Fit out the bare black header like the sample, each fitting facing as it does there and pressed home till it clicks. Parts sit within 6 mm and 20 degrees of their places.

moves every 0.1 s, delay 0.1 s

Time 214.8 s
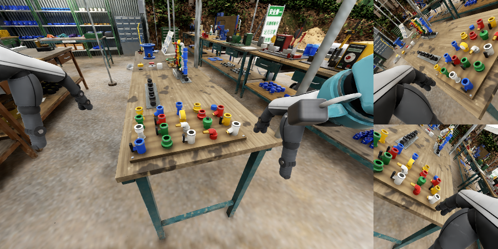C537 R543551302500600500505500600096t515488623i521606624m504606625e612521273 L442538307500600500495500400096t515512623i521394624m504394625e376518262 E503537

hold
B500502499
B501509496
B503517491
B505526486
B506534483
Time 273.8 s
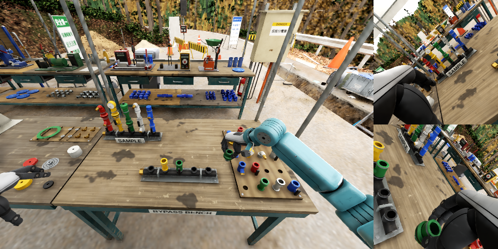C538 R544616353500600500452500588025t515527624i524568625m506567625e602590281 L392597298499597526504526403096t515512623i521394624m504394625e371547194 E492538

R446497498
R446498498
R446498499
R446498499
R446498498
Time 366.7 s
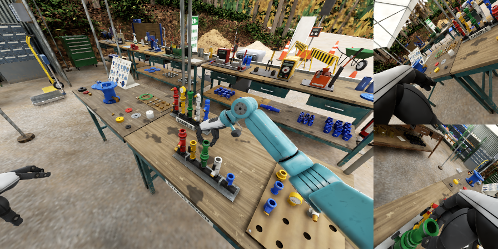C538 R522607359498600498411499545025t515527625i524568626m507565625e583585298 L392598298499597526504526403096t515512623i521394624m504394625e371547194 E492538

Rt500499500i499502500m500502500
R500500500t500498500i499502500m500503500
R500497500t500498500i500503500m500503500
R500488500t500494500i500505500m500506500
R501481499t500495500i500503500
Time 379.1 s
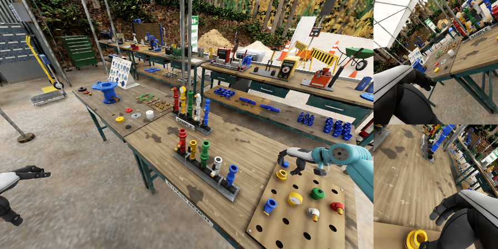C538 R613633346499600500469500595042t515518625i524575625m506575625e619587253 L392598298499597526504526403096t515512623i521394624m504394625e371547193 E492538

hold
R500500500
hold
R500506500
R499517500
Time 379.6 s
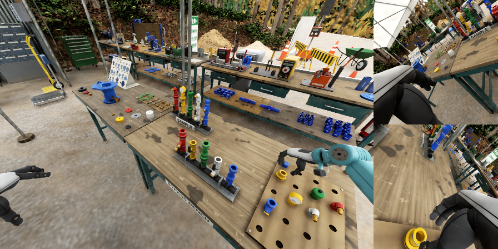C538 R614633346500600500469500595042t515518625i524575625m506575625e619587253 L392598298499597526504526403096t515512623i521394624m504394625e371547194 E492538

R499524500
R499523500
R500518500t500506500i500495500m500496500
R500513500
R500508500t500506500i500495500m500496500
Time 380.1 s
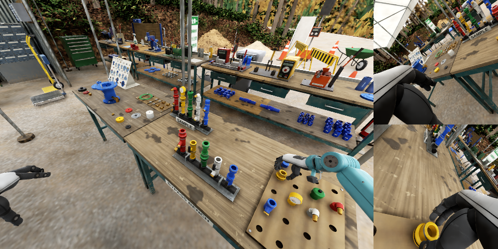C538 R613644346500600500469500595037t515521625i524572625m506573625e616591253 L392598298499597526504526403096t515512623i521394624m504394625e371547194 E492538

Rt500505500i500495500m500496500
Rt500505500i500495500m500496500
Rt500505500i500495500m500496500
Rt500499500i500501500m500498500
Rt500506498i499498499
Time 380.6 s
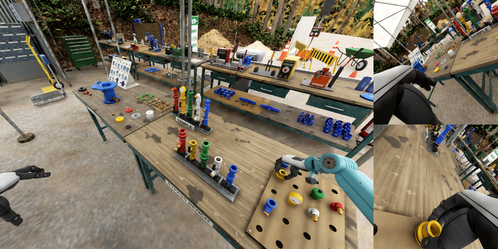C538 R613645346500600500469500595027t515526625i524567626m506568625e615592254 L392598298499597526504526403096t515512623i521394624m504394625e371547194 E492538

Rt501512497i499495499m500497499
Rt501513497i499494499m500496499
Rm500495498
R500498500i499493498
R498485500m500494498
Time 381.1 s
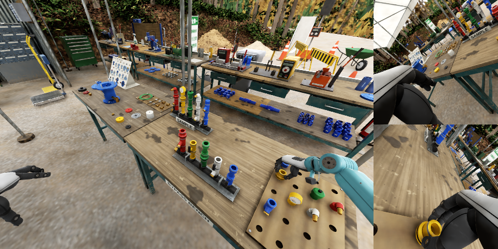C538 R613645346500600500469500595025t515527624i524567626m506568625e615592254 L392598298499597526504526403096t515512623i521394624m504394625e371547194 E492538

R495471502
R484462506
R473459510
R466461514
R463465517t501514497m500494498
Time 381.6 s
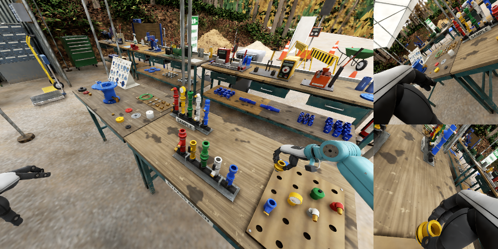C538 R605628349500600500469500595025t515527624i524567625m506568625e618588255 L392598298499597526504526403096t515512623i521394624m504394625e371547194 E492538

R460469519
R459471520
R457474521
R456476521
R454479520
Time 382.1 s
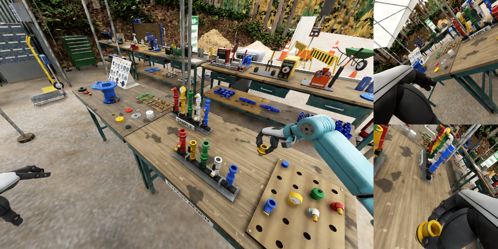C538 R584613359500600500469500595025t515527625i524567625m506568625e613587270 L392598298499597526504526403096t515512623i521394624m504394625e371547194 E492538

R453480519
R452482517
R451484516
R450486513
R449486511
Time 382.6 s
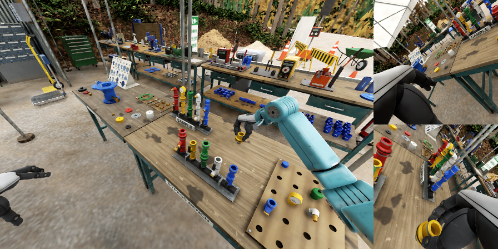C538 R558603369500600499469500595025t515527625i524567625m506568625e599586287 L392598298499597526504526403096t515512623i521394624m504394625e371547194 E492538

R448488509
R448490506
R447492503
R447493500
R447495498
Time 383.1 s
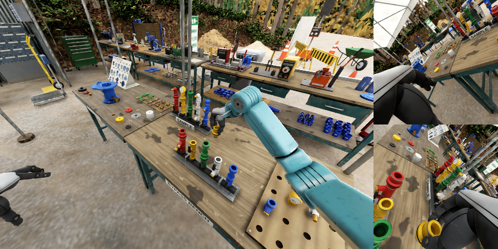C538 R531598372500600500469500595025t515527625i524567625m506568625e581584299 L392598298499597526504526403096t515512623i521394624m504394625e371547194 E492538

R448498496
R456504495
R467508495
R482506497
hold
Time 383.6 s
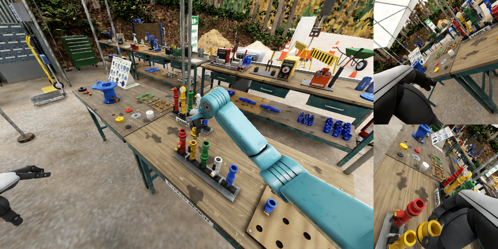C538 R508599370500600500469500595025t515527625i524567625m506568625e565584303 L392598298499597526504526403096t515512623i521394624m504394625e371547194 E492538

hold
R500500500
hold
R500503500501500500500
R499510499
R499514499501500500500
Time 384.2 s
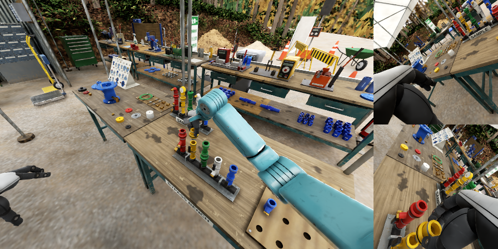C538 R508600370500600501469499595025t515527625i524567625m506568625e564584303 L392598298499597526504526403096t515512623i521394624m504394625e371547194 E492538

R499513499
R500510500
R501509500
R501507500
R500503500
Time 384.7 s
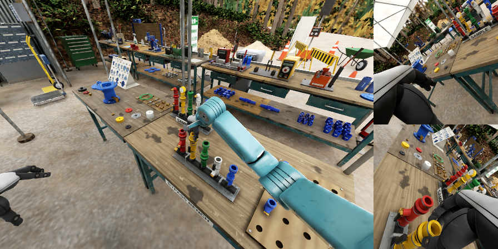C538 R508606370500600501469499595025t515527625i524567625m506568625e564587301 L392598298499597526504526403096t515512623i521394624m504394625e371547194 E492538

hold
hold
R500503500t501507498i500497499m500497499
R500506500t500499500i500499500m500499500
Ri500501500m500501500
Rt500499500i500502500m500502500
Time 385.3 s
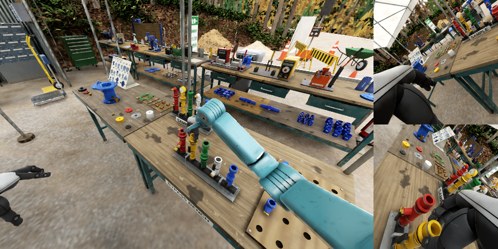C538 R507608370500600501469499595026t515526625i524567625m506568625e564588300 L392598298499597526504526403096t515512623i521394624m504394625e371547194 E492538

R500499500t500499500i500503500m500503500
R500496500t500498500i500503500m500503500
R500487500t500494500i500504500m500504500
R500480498t500495500m500502500
R503485489t500497500
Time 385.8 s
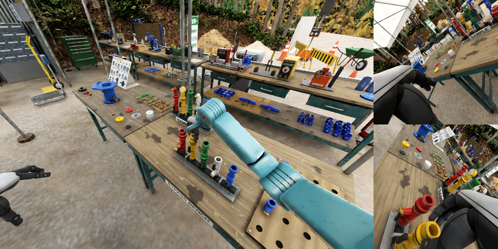C538 R508606370500600501469499595034t515523625i524571625m506572625e564587301 L392598298499597526504526403096t515512623i521394624m504394625e371547194 E492538

R507495482499500500500
R507506485
R503512493499500500500
R501513498
R501516498
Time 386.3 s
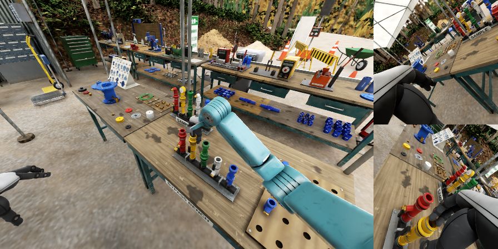C538 R509603364499600501469498595038t515520625i524573625m506573625e567589299 L392598298499597526504526403096t515512623i521394624m504394625e371547194 E492538

R502518498
R503520498i499501501m500501501
hold
Rm501502502
R502520498i499501501
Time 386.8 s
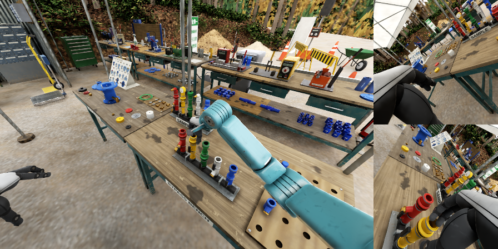C538 R510604365497600504469495595038t515520625i524573625m506573624e568591298 L392598298499597526504526403096t515512623i521394624m504394625e371547194 E492538

hold
hold
R501507500i499502501
R502495501
R513487498
R527481493i500499500
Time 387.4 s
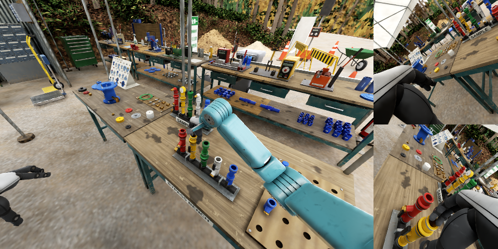C538 R510603364499600502469498595039t515520625i523574626m507574626e568589299 L392598298499597526504526403096t515512623i521394624m504394625e371547194 E492538

R540487487499499500500m500499499
R548498485499498500500t500499499i501500499m499501499
R551505484499497500500t500494499i501505499m499505499
R552508484500497500500t500494500
R551509484500497500500i500504500
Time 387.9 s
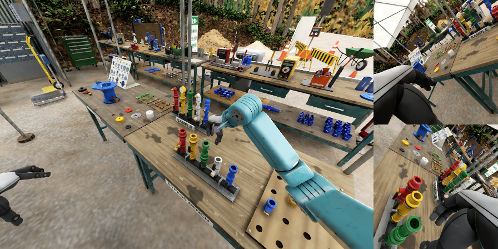C538 R530599357499600500466500594042t515518624i524575625m506576625e583591293 L392598298499597526504526403096t515512623i521394624m504394625e371547193 E492538

R551510484499497499500
R551511484499497499500
R551512484500497500500
R551513484500497500500
R551514484499496500500
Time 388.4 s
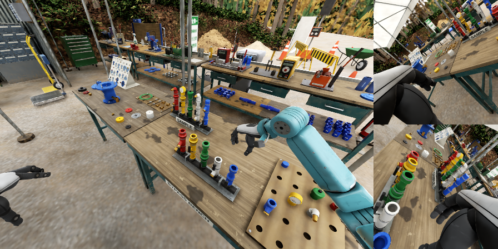C538 R557604349499600500461499592050t515514625i524579625m506579625e605591276 L392598298499597526504526403096t515512623i521394624m504394625e371547193 E492538

R550514485499496500500
R550514485500497500500e522492464
R550515485500497499500e516495465
R550515484500496499500e512495468
R550515484500496500500e508496471
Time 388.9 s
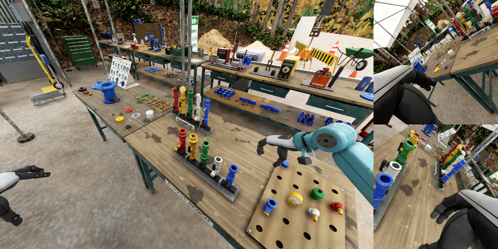C538 R584611341499600500455500589050t515514625i524579625m506579625e619586256 L392597298499597526504526403096t515512623i521394624m504394625e371547193 E492538

R550516484499497500500e505498475
R550517484499497499500
R549517485500497499500
R549518485500497499500
R549519485500497499500
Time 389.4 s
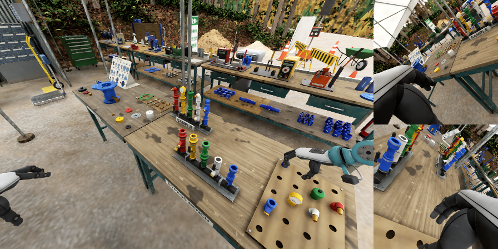C538 R610620333499600500449499586050t515514625i524579625m506579625e622585243 L392598298499597526504526403096t515512623i521394624m504394625e371547193 E492538

R549520485499497500500
R547521485499498500500
R539520488500498499500
R529518491
R516511495
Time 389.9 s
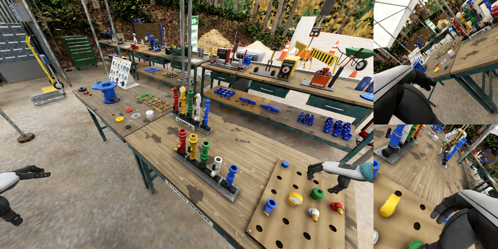C538 R635630325499600500446499584050t515514625i524579625m506579625e622584242 L392598298499597526504526403096t515512623i521394624m504394625e371547193 E492538

hold
R500500500
hold
hold
R500512500
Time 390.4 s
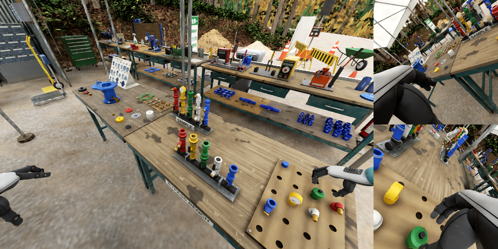C538 R639633324500600500445500584050t515514625i524579625m506579625e622584243 L392598298499597526504526403096t515512623i521394624m504394625e371547194 E492538

R499523500
R499525500
R500520500t500504500i500497500m500498500
R500515500t500507500i500495500m500495500
R500511500i500495500
